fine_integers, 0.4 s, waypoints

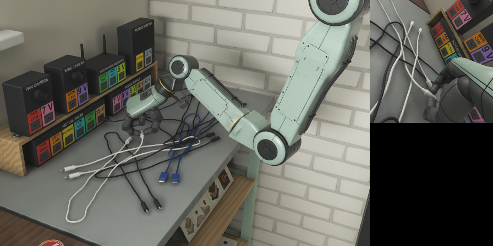R 610 -51 23, 13 -17 -98, 81 58 0, 0, tips 22 42 129, 25 68 130, 8 53 80, -14 50 71. Base. Camera -47 1004 707, 39 -80 -46, -90 -45 2
60983,-5145,2296,13494,26167,-1455,0,2225,4219,12851,2454,6796,13010,838,5330,8001,-1367,5016,7082,0,0,0

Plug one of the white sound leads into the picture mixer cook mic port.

62098,-6266,2296,7828,28321,-867,0,2325,4619,12750,2557,6414,12848,839,5433,7609,-1369,5128,6851,-2,0,1
